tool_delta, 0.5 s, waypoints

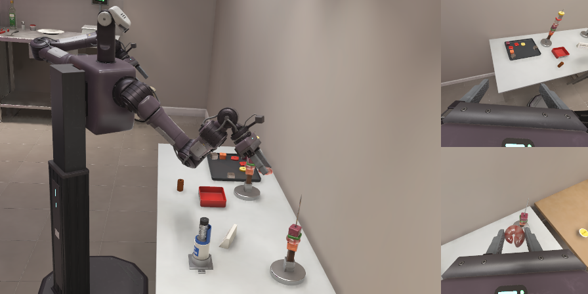R 208 609 1392, 66 70 -27, -31 -7 -95, 43. L -348 576 2312, 73 67 -15, -21 0 -98, 110. Base. Camera 950, 4 37 93, 100 -10 0

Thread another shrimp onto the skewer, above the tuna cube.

R546555564502498510499 L501501501
